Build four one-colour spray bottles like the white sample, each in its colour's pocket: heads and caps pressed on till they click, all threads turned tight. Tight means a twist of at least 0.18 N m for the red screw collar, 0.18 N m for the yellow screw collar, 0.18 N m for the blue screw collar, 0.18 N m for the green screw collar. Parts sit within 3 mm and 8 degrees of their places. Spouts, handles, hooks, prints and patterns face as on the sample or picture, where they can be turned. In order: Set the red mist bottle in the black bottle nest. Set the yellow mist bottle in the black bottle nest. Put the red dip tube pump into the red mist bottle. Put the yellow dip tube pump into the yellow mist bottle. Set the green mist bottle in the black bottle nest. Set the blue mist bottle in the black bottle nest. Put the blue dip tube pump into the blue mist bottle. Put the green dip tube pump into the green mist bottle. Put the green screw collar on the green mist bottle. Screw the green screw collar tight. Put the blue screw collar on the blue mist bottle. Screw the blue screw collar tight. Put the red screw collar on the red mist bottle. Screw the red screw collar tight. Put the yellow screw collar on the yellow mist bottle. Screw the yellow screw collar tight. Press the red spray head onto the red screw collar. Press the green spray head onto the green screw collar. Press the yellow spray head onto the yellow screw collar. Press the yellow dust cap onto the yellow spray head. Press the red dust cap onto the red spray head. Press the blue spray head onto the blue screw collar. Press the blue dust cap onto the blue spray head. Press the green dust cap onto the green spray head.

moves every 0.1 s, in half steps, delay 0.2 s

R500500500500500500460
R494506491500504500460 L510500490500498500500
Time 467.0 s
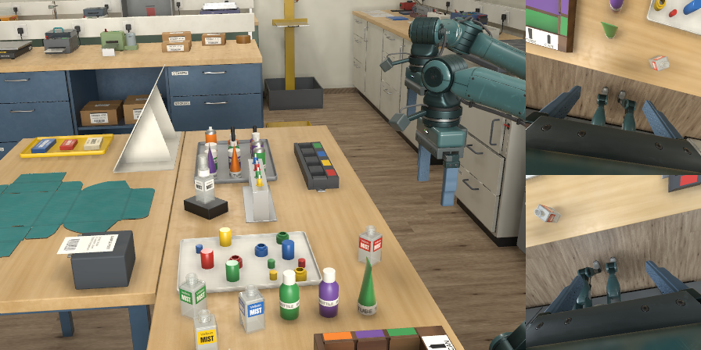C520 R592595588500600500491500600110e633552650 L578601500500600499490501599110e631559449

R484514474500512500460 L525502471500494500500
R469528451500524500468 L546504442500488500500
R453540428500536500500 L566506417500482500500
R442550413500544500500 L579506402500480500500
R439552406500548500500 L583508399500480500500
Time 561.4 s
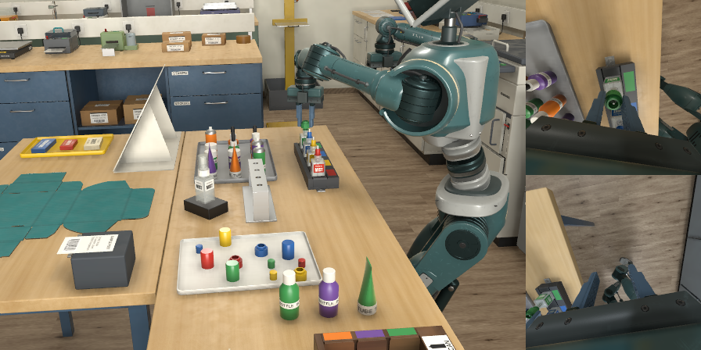C520 R603613758500600500599500514052e674581755 L531632715499600500595501468028e538566641

hold
hold
L500500500
hold
L500500500500502500500
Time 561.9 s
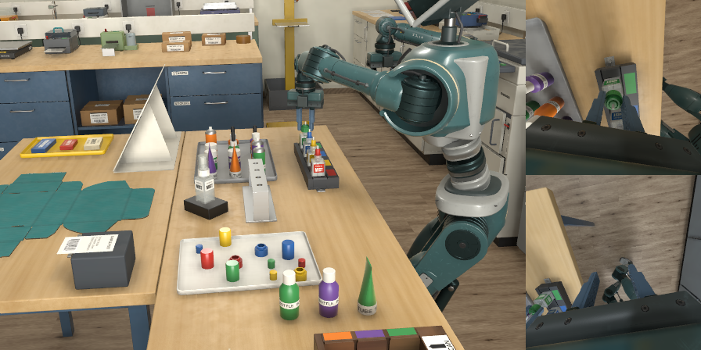C520 R603613758500600500599500514052e674581755 L531635715499600500595501468028e538568642

L500500500500518500500
L500500500500542500500
L500500500500572500500
L500500500500596500500
L498500499500608500500
L498500499500612500500
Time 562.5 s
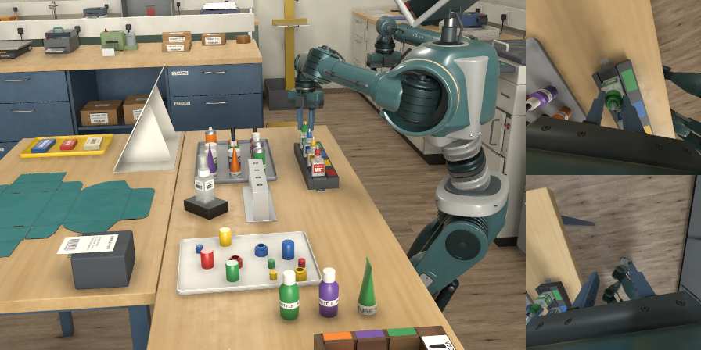C520 R603613758500600500599500515052e674581755 L531635715499600500576501435028e538569641

L498500499500614500500
L500500500502616501500
L500502500502616501500
L500502500500614503500
L499500502500614503500
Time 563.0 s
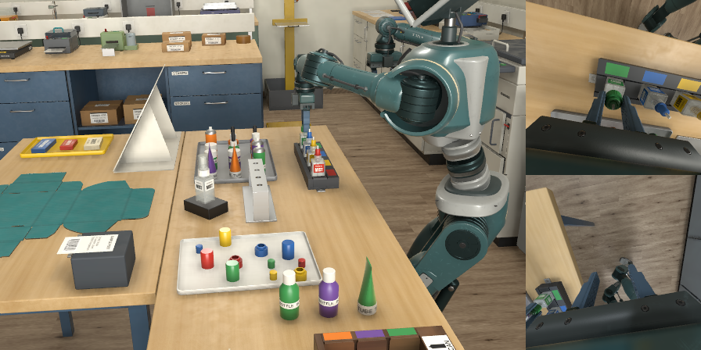C520 R603613758500600500599500515052e674581755 L531635715500600500484500401028e537571641

L499500502500614500500
L497500500500616500500
L500500500502616501500
L500500500502616501500
L500500500502616501500
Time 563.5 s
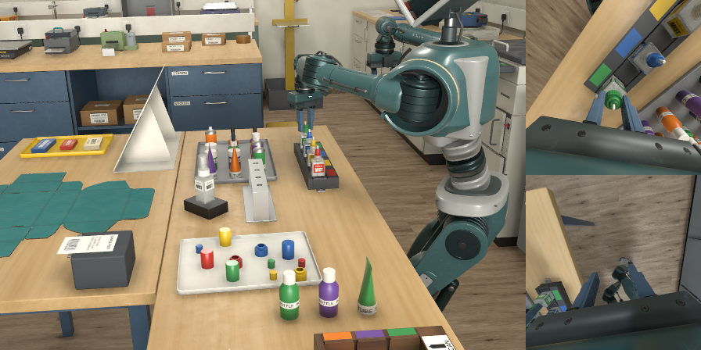C520 R603613758500600500599500515052e674581755 L531635715500600499412499453028e537573641

L499500502500616500500
L499502502500614500500
L499502502500614500500
L500500500503614500500
L500500500503614500500
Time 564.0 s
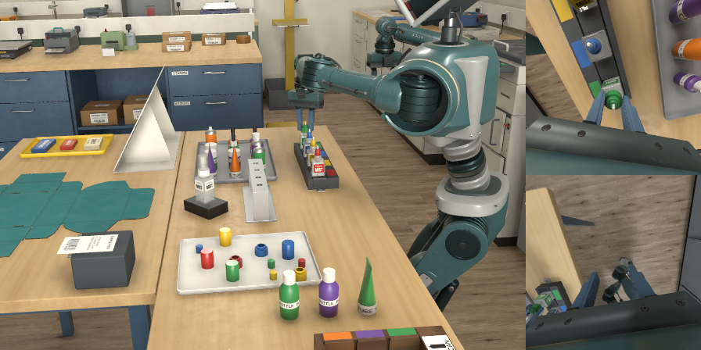C520 R603613758500600500599500514052e674581755 L531635715499600499415500553028e537574641

L500502500502616501500
L500502500500616500500
L500502500500614500500
L499502502500614500500
L500502500500614500500
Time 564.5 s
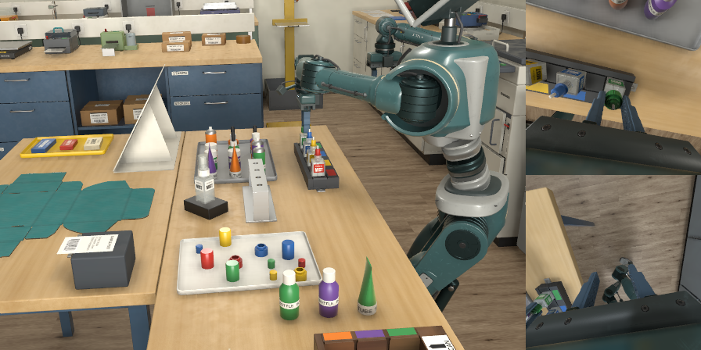C520 R603613758500600500599500514052e674581755 L531635715499600500502500600028e536575641

L500502500500614500500
L500502500500608500500
L500502500500586500500
L500502500500560500510
L500500500500532500500
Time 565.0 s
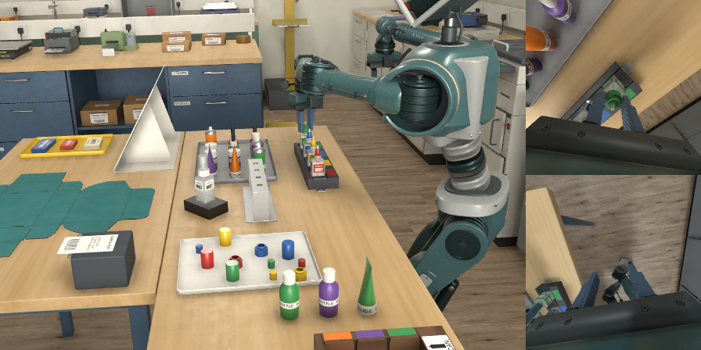C520 R603613758500600500599500514052e674581755 L531636715499600500586501551028e536576641

L500500500500512500500
hold
L500500500500496500500
L500500500500478500500
L500500500500456500500
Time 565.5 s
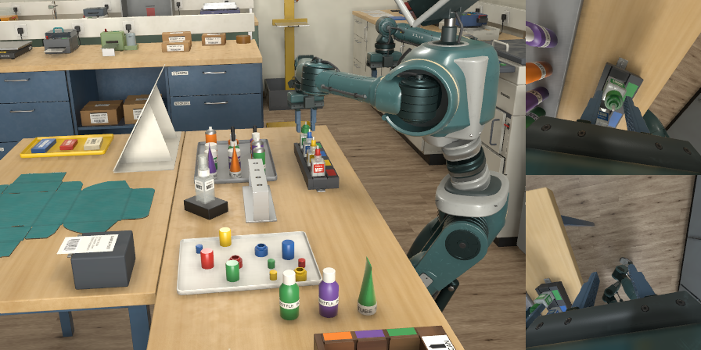C520 R603613758500600500599500514052e674581755 L531636715499600500597501525038e536577640

L500500500500428500500
L500500500500402500500
L500500500500388500500
L500500500500384500500
L500500500500384500500
